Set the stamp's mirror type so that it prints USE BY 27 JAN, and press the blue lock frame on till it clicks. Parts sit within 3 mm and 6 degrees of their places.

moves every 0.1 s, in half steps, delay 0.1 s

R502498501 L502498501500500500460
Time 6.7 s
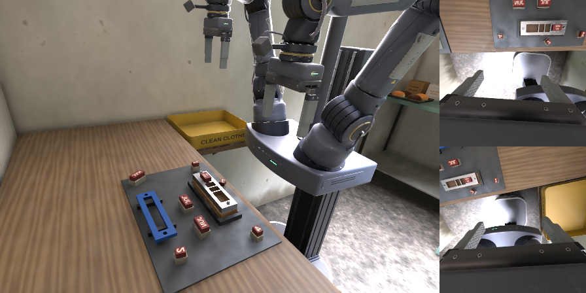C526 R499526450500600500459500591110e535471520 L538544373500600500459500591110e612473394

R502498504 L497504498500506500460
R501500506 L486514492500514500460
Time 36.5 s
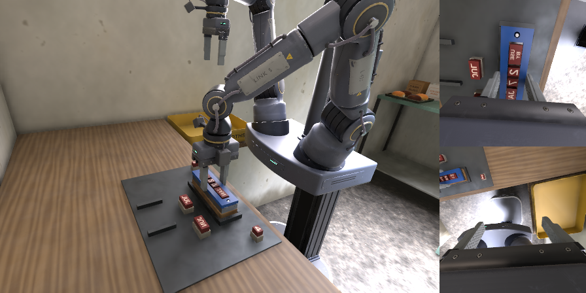C526 R498526466500600500459500591110e541471531 L504596386500600500586500550047e563487377

L502534501
L502532501
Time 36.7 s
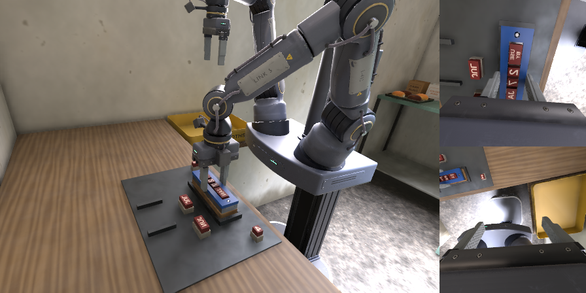C526 R498526466500600500459500591110e540471531 L504597386500600500586500550047e562488377

L502520501
L502508501
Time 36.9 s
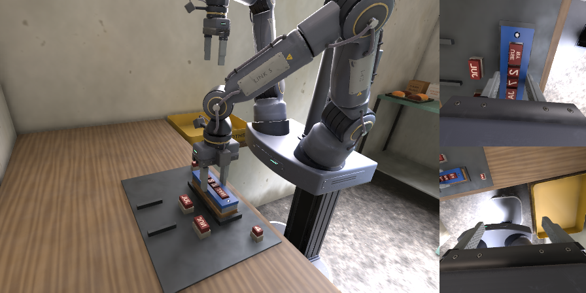C526 R498526466500600500459500591110e540471531 L504597386500600500586500550047e562488377

L502500501
L502494501
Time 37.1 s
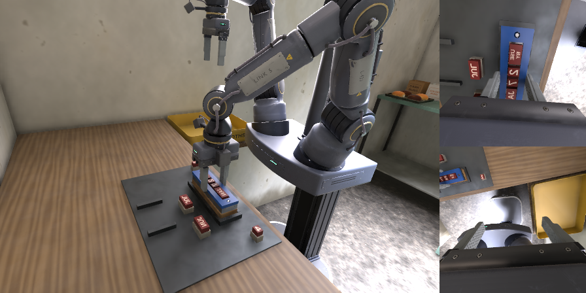C526 R497526466500600500459500591110e540472531 L504597386500600500586500550047e563487377

L502490501
L501488503
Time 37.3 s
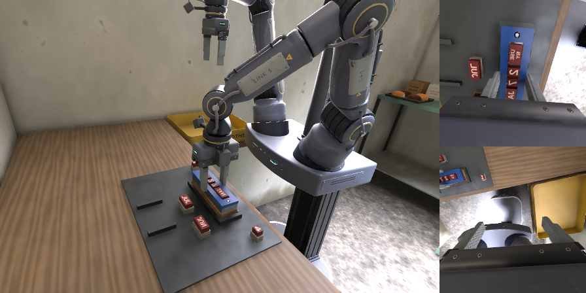C526 R497526466500600500459500591110e540472531 L504597386500600500586500550047e563487377

hold
L502492501
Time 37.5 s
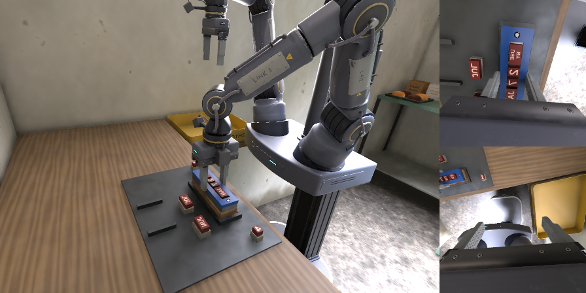C526 R497526466500600500459500591110e541472531 L504596386501600500586499550047e563487377

hold
hold
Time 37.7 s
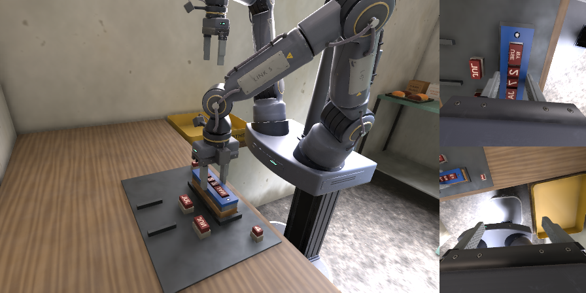C526 R497526466500600500459500591110e541472531 L503596386500600500586500550047e563487377

L502502501
L502508501499500502523
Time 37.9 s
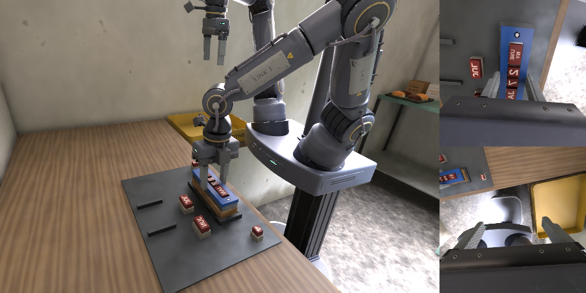C526 R497526466500600500459500591110e541472531 L504595386500600500586499550047e563487377

L502506501
hold
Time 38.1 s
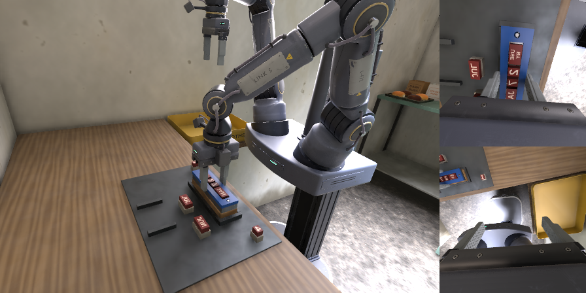C526 R497526466500600500459500591110e541472531 L504597386500600500586500550047e563487377

hold
hold
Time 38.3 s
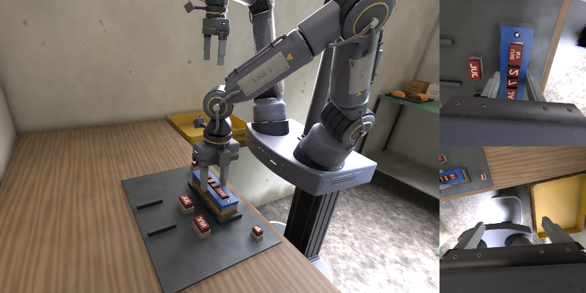C526 R497526466500600500459500591110e541472531 L504597386500600500586500550051e563487377

hold
L502498501
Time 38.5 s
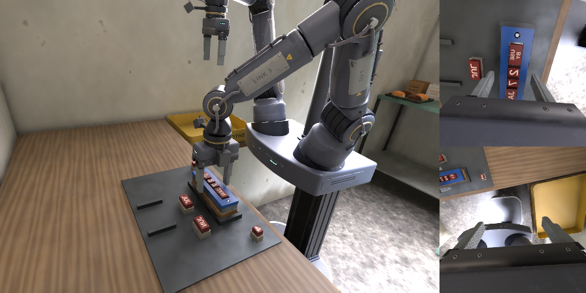C526 R497526466500600500459500591110e541472531 L504597386500600500586500550070e563487377

L502488501
L502474501
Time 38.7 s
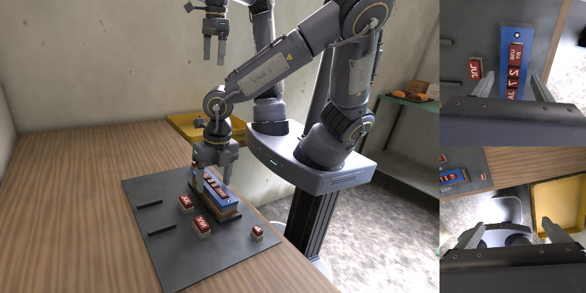C526 R497526466500600500459500591110e541472531 L504597386500600500586500550070e563487377

L502456501
L504440500
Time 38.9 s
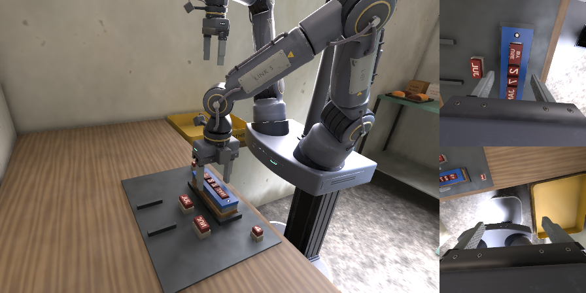C526 R497526466500600500459500591110e541472531 L504594386500600500586500550070e564486378

L516428505
L529426511
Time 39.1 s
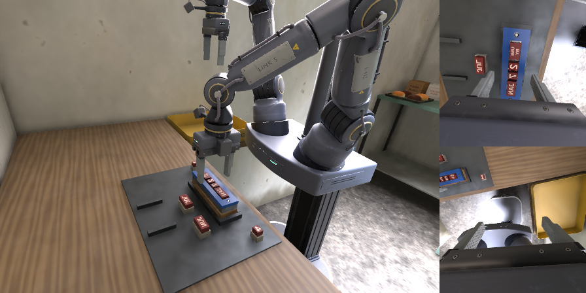C526 R497526466500600500459500591110e541472531 L504588386500600500586501550070e568484379

L541430514
L546442517
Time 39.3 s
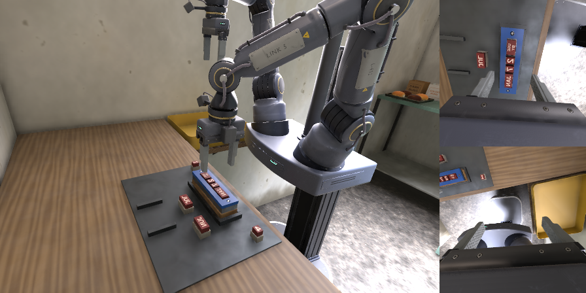C526 R497526466500600500459500591110e541472531 L506579387499600500586501550070e574481380

L540458515
L530472512
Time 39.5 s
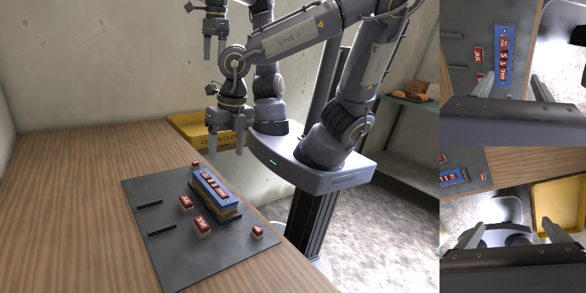C526 R497526466500600500459500591110e541472531 L511573389499600500586501550070e581478382

L517486506
hold
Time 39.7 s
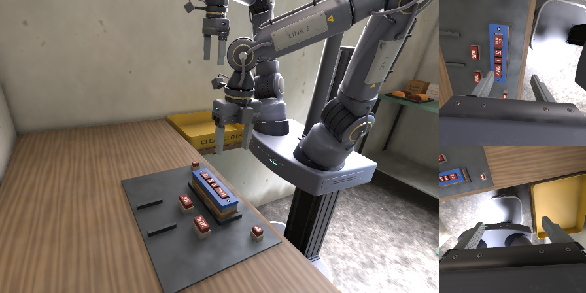C526 R497526466500600500459500591110e540472531 L515570390499600500586501550070e585476384

hold
hold
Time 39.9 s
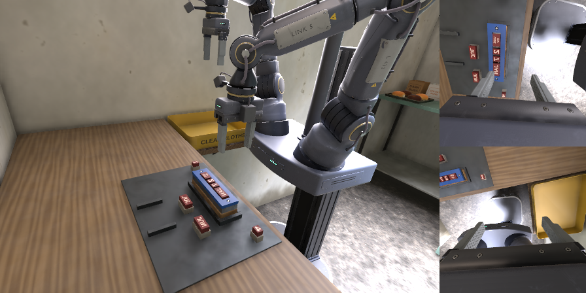C526 R497526466500600500459500591110e540472531 L516569391500600500586500550070e586476384

hold
hold
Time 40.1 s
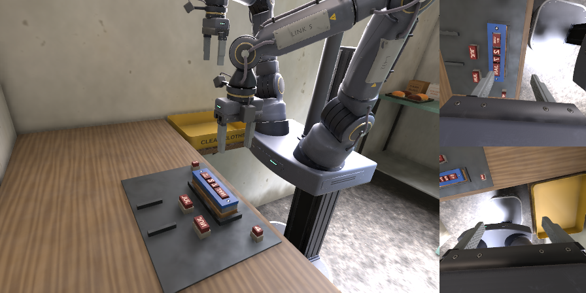C526 R497526466500600500459500591110e540472531 L515569391500600500586500550070e586476384

hold
hold
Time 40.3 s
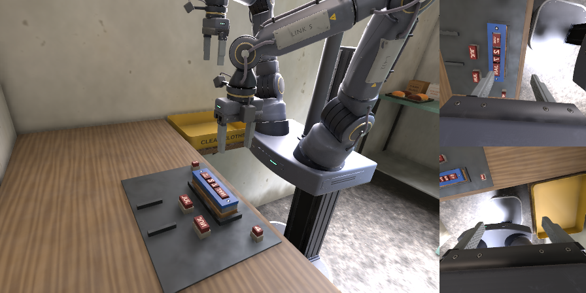C526 R497526466500600500459500591110e540472531 L515569391500600500586500550070e586476384

hold
hold
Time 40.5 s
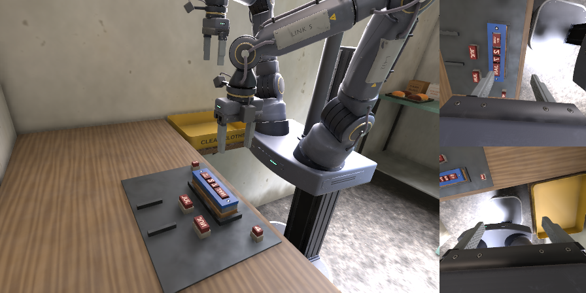C526 R497526466500600500459500591110e541472531 L515569390500600500586500550070e586476384

hold
hold
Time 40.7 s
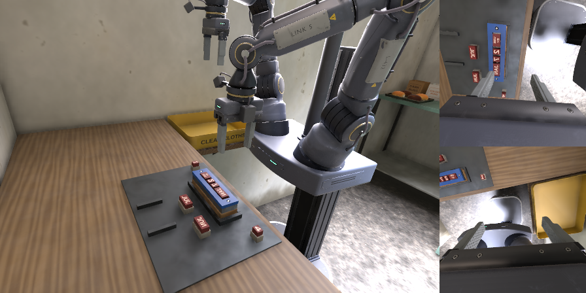C526 R497526466500600500459500591110e541472531 L515569390500600500586500550070e586476384

done
